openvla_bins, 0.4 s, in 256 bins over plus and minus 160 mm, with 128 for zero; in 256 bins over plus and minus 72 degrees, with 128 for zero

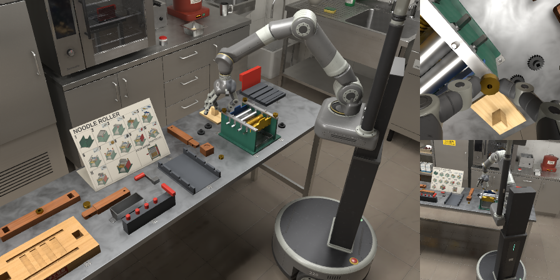R 73 -164 2080, -1 81 59, -100 1 -3, 18, tips 0 -22 176, 30 95 176, 0 19 177, -30 95 176. Base. Camera 2115, 1 -81 -59

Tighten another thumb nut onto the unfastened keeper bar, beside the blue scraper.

128 128 129 128 128 128 48 128 106 136 128 128 128 128 159 142 128 128 128 128 128 128
